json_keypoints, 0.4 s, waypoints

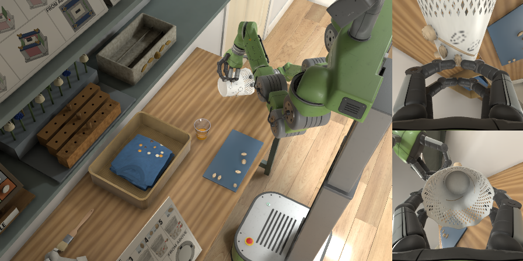R 437 -246 162, 57 81 14, 63 -32 -71, 112, tips 18 -64 147, 18 64 147, -18 64 147, -18 -62 147. L 505 -152 231, 21 26 -94, -78 62 0, 8, tips 19 12 131, 18 -12 131, -18 -7 129, -18 7 129. Base. Camera -22 1138 1606, 28 -55 -78, -87 -49 3
{"right": {"points": [368.5, -343.4, 145.0, 395.5, -225.0, 208.5, 478.3, -267.3, 114.7], "thumb": [18.4, -64.4, 147.0], "index": [18.4, 63.6, 147.0], "middle": [-18.4, 63.6, 146.9], "ring": [-18.4, -62.2, 147.1]}, "left": {"points": [480.1, -183.3, 344.0, 494.5, -143.1, 231.0, 516.1, -160.2, 231.1], "thumb": [19.0, 11.9, 131.1], "index": [18.4, -11.6, 131.3], "middle": [-18.4, -6.7, 129.4], "ring": [-18.4, 7.0, 129.4]}, "base": [0.0, 0.0, 0.000]}

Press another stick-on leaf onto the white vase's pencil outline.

{"right": {"points": [368.7, -343.6, 144.9, 400.2, -227.5, 202.8, 473.9, -265.3, 120.2], "thumb": [17.5, -37.4, 150.0], "index": [19.4, 22.6, 148.0], "middle": [-17.4, 20.6, 147.9], "ring": [-17.4, -25.3, 148.1]}, "left": {"points": [477.2, -179.5, 351.1, 485.9, -134.7, 238.4, 517.0, -159.1, 238.0], "thumb": [19.0, 18.4, 131.2], "index": [18.4, -19.1, 131.3], "middle": [-18.4, -17.6, 130.5], "ring": [-18.4, 16.9, 130.5]}, "base": [-0.3, 0.5, 0.000]}
